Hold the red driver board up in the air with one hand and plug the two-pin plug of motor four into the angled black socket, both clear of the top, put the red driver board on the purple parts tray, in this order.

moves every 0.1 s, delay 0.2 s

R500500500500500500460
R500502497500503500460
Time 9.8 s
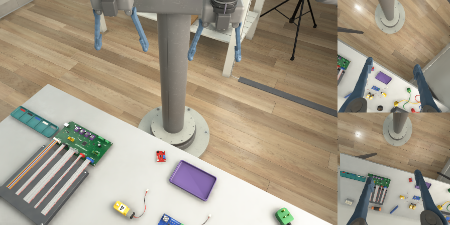C552 R462609394500600500600500495124e383555418 L530617390500600500600500495124e611569398

R499505493500509500460 L500500500500500500460
R499511486500518500460 L498503497500500500460
R498517478500529500460 L494508493500500500460
R497523471500537500460 L487517485500499500460
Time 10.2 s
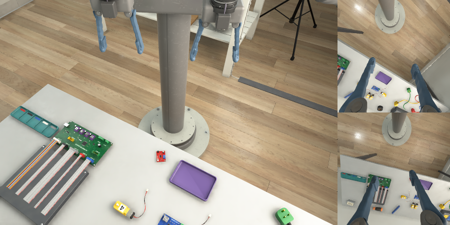C552 R462610393500600500599500489082e383555418 L530617390500600500600500495098e611569398

R496526465500543500467 L480526476500498500471
R496529463501545499500 L474534469
R496529461500546499500 L470539463500498500500
R496530460500546499500 L467541460499498500500
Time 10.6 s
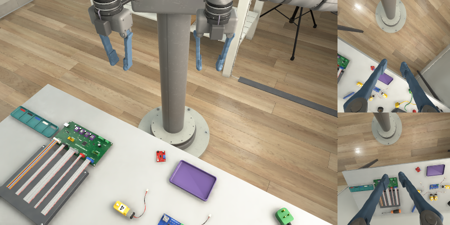C552 R461619381500600501582500443030e385562414 L524624383500600500600500497042e605573395

R496530460500546499500e508529490 L466542459499497500500
R496530460500546498500e509531490 L465542458
R496530460500546498500e510531491 L465543459499497501500
R496530459499546498500e511529492 L466543459
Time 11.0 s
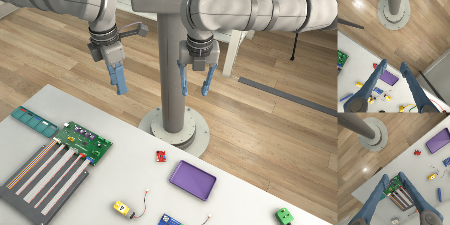C552 R460629368502600502540501408030e388572411 L513638370501600501600499500042e593580389

R496529459499546498500e512529492 L466544459499497501500
R497529460498545498500 L467545459
R497529461498545498500 L467546461499497500500e456528495
R497528462497546497500 L470547464498497500500
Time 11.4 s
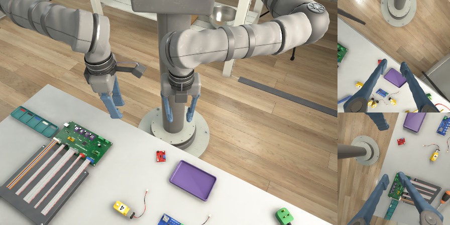C552 R458639354505600500487501401030e392581408 L502653356500600501600500503042e579588385

R497527463497546497500 L473546468498497501500
R497526465496546497500 L479540474498497501500
R497526466496546498500 L485531481
R497525468496546498500 L491519489
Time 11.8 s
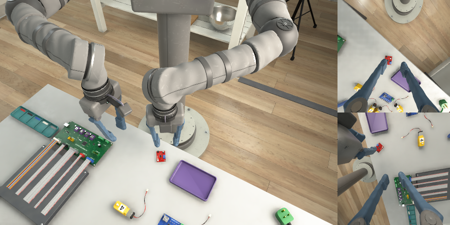C552 R458649341507600495438500422030e397590406 L493669344500600501600499506042e565596384

R497523470495546498500 L495510495
R497521473495545498500
R497520476494545499500e512509496
R498518479494545500500e512502495
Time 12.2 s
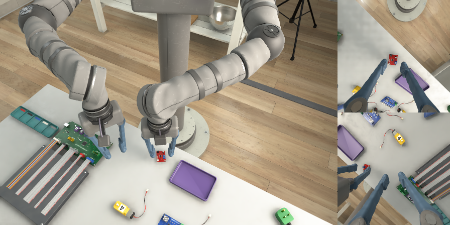C552 R457657331504599488406500465030e403597405 L490673341500600500600500507042e561599385

R498516483494543500500e512496494
R499513487495537500500e511496495
R498510491496528500500e508495495
R498506494497518501500e506495497
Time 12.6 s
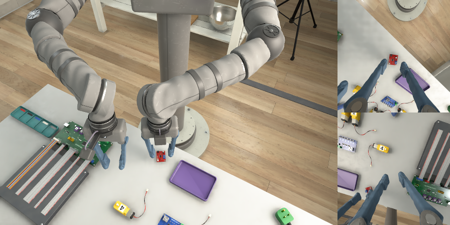C552 R456663325497598482401500515030e407597403 L490673341500600500600500507042e561599385

hold
R500500499
hold
hold
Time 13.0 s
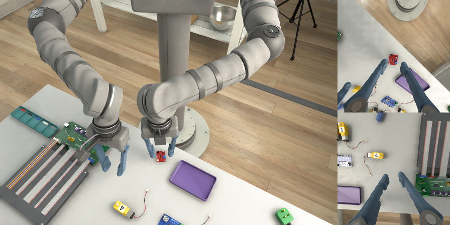C552 R456665323493598480405500530030e409596402 L490673342500600500600500507042e561599385

hold
L499505499500499500500
L499510498
L498516498
L498518498500499500500
L499516499
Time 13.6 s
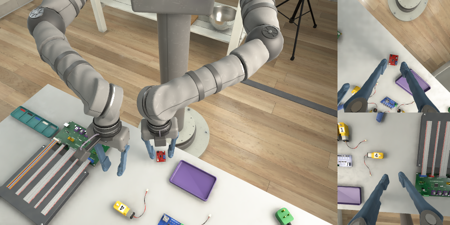C552 R456665323493598480405500530030e409596402 L490676341500600500600500508042e560600385

L499511499
L500506500
hold
hold
